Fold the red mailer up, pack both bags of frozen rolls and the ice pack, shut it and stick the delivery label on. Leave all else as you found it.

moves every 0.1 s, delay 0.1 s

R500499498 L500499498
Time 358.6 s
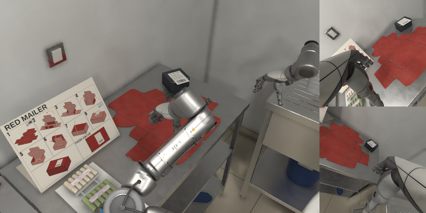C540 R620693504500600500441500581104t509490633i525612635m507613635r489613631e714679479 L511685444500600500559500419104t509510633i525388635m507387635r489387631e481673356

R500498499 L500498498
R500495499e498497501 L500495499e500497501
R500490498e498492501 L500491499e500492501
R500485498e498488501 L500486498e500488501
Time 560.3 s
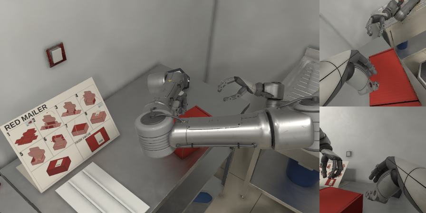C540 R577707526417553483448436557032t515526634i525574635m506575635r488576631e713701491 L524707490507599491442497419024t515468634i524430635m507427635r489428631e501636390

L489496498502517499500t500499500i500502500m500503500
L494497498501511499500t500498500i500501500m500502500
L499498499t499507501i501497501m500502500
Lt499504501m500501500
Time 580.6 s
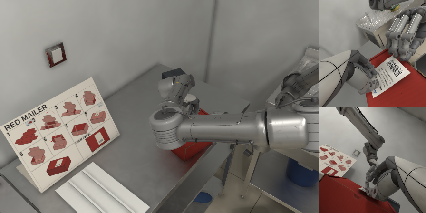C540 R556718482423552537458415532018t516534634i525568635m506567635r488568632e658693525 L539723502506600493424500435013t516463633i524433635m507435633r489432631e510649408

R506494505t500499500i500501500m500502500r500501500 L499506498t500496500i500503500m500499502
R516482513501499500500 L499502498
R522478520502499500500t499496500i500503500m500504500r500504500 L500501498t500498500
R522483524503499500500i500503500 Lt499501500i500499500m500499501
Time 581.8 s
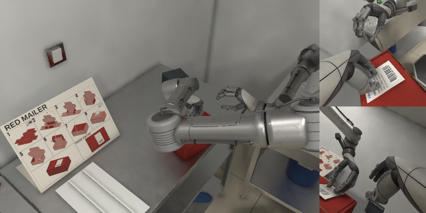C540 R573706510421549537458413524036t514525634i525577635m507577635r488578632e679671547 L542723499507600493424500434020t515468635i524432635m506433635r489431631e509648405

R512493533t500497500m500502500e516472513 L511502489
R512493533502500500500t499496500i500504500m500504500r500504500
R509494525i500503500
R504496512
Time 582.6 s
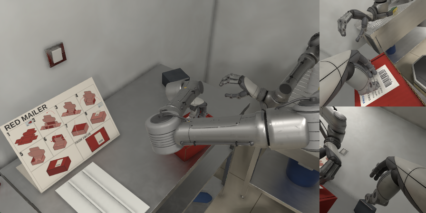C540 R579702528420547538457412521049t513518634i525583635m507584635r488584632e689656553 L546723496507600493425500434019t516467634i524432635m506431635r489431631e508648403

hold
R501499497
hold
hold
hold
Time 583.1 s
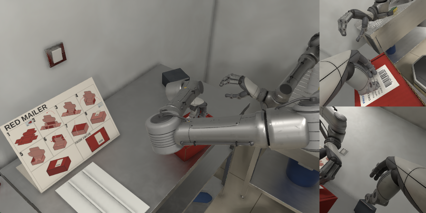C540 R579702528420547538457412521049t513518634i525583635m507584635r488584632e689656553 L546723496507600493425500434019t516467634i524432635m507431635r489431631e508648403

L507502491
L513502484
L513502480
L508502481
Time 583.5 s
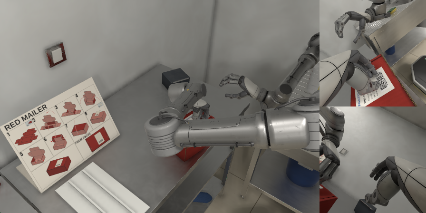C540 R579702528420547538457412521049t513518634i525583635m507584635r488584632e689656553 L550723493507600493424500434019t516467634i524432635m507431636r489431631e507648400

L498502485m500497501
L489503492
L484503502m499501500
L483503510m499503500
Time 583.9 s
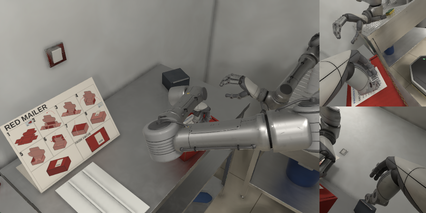C540 R580702527420547538457412521049t513518634i525583635m507584635r488584632e689656553 L548723489507600493424501435021t516467634i524432635m507427636r489431631e506648396

L483503514
L484502514m500502501
L484502514t500500501
L485498513t500501500i500499500m500499501r500501500
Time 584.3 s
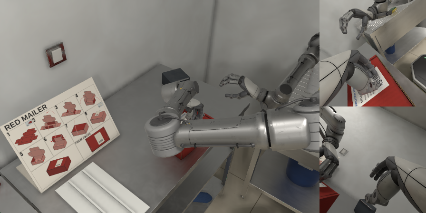C540 R579702528420547538457412521049t513518634i525583635m507584635r488584632e689656553 L542723495507599493424501435019t516467634i524432635m507433635r489431631e507648400

L487482504t500501500r500499500e497486506
L489466494t500502500i500498501m499496501r500497500e490477494
L484464480t500503500i500498500m500497500e487477480
L477470469r500498500
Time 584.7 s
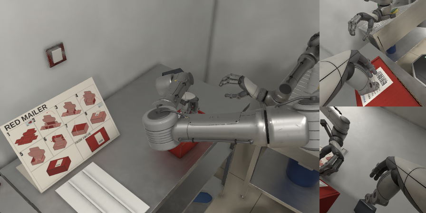C540 R579702528420547538457412521049t513518634i525583635m507584635r488584632e689656553 L536714496507599492424500435022t515468634i525430636m506430636r489430631e506643402

L473475464t499504500i500497500m500497499r500497500
L472478464t500501500i500498500m500499499r500498500
L471479465t499504500i500495500m500496500r500495500
L471478465t500502500i500498500m500498500r500498500e494483470
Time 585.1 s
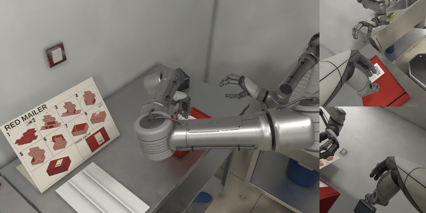C540 R579702527420547538457412521049t513518634i525583635m507584635r488584632e689656553 L524704481507600493424500434028t515472634i525427635m506427635r489427631e501636387

L472478465t499505500i500496500m500495500r500496500e495480472
L474479467i500496500m500496500r500497500e497483475
L484486479r500497500e499492486
L495495492
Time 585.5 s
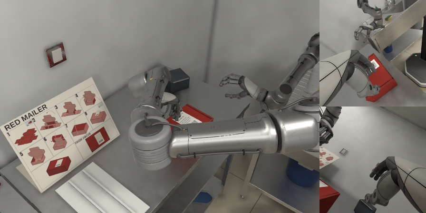C540 R579702527420547538457412521049t513518634i525583635m507584635r488584632e689656553 L513695467507600493425500434038t514476634i525422635m506422635r489422631e499628373

hold
hold
hold
hold
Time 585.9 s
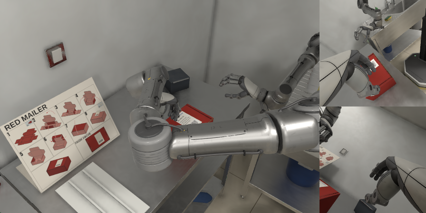C540 R579702528420547538457412521049t513518634i525583635m507584635r488584632e689656553 L512695467507599492424500435039t514477634i525421635m506421635r489421631e499627372

L501499498
hold
hold
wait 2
L501499498
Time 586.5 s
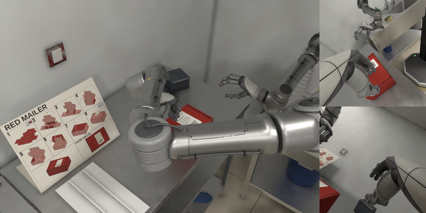C540 R579702527420547538457412521049t513518634i525583635m507584635r488584632e689656553 L512695467507599492424500435040t514477634i525421635m506421635r489421631e499627372

hold
hold
hold
hold
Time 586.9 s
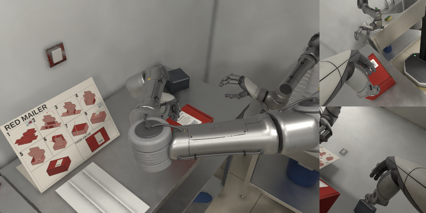C540 R579702527420547538457412521049t513518634i525583635m507584635r488584632e689656553 L512695466507599492424500435040t514477634i525421635m506421635r489421631e499627372

hold
hold
hold
hold
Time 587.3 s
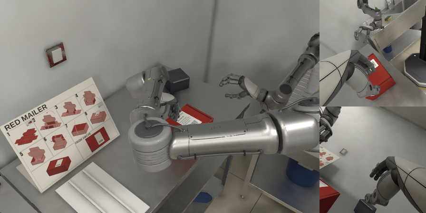C540 R579702527420547538457412521049t513518634i525583635m507584635r488584632e689656553 L512695467507599492424500435040t514477634i525421635m506421635r489421631e499627372

hold
hold
hold
hold
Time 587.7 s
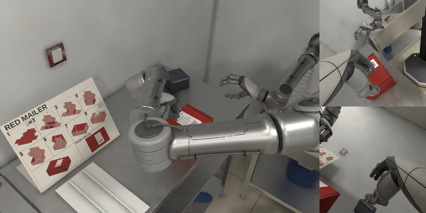C540 R579702527420547538457412521049t513518634i525583635m507584635r488584632e689656553 L512695467507599492424500435040t514477634i525421635m506421635r489421631e499627372

done
